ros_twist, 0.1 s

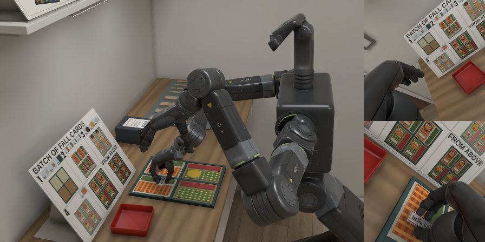R 472 166 858, 1 0 -100, 100 -1 1, 15, tips 15 34 125, 24 65 125, 6 65 125, -10 43 56, -22 42 51. L 360 423 1167, 0 0 -100, -100 0 0, 96, tips 15 12 123, 21 -106 124, 4 -106 125, -13 -107 122, -28 -104 102. Base. Camera 69 1291 1725, 25 -85 -47, -96 -26 -3

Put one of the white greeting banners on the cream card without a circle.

right_twist: {linear: {x: -0.005, y: -0.004, z: -0.088}, angular: {x: 0.00, y: 0.00, z: 0.00}}
right_gripper: {position: 0.000}
right_thumb: {thumb_x: 0.000, thumb_y: 0.000, thumb_z: 0.000}
right_index: {index_x: 0.000, index_y: 0.000, index_z: 0.000}
right_middle: {middle_x: 0.000, middle_y: 0.000, middle_z: 0.000}
right_ring: {ring_x: 0.000, ring_y: 0.000, ring_z: 0.000}
right_little: {little_x: 0.000, little_y: 0.000, little_z: 0.000}
left_twist: {linear: {x: 0.000, y: 0.000, z: 0.000}, angular: {x: 0.00, y: 0.00, z: 0.00}}
left_gripper: {position: 0.096}
left_thumb: {thumb_x: 0.000, thumb_y: 0.000, thumb_z: 0.000}
left_index: {index_x: 0.000, index_y: 0.000, index_z: 0.000}
left_middle: {middle_x: 0.000, middle_y: 0.000, middle_z: 0.000}
left_ring: {ring_x: 0.000, ring_y: 0.000, ring_z: 0.000}
left_little: {little_x: 0.000, little_y: 0.000, little_z: 0.000}
cmd_vel: {linear: {x: 0.000, y: 0.000}, angular: {z: 0.00}}
